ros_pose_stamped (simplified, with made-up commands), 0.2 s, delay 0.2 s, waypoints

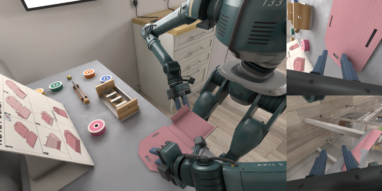R 291 -56 779, 22 69 -69, -13 72 68, 36. L 526 58 815, 9 -78 -61, -7 61 -79, 32. Camera 677 289 1293, -38 -68 -63, -84 54 -9
right_pose: {position: {x: 0.2907, y: -0.0561, z: 0.7794}, orientation: {x: -0.021, y: 0.918, z: 0.375, w: 0.129}}
right_gripper: {position: 0.0362}
left_pose: {position: {x: 0.5265, y: 0.0580, z: 0.8147}, orientation: {x: -0.049, y: 0.897, z: -0.438, w: 0.026}}
left_gripper: {position: 0.0324}

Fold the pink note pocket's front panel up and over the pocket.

right_pose: {position: {x: 0.2993, y: -0.0547, z: 0.8022}, orientation: {x: -0.021, y: 0.918, z: 0.375, w: 0.129}}
left_pose: {position: {x: 0.5269, y: 0.0584, z: 0.8020}, orientation: {x: -0.053, y: 0.900, z: -0.432, w: 0.028}}
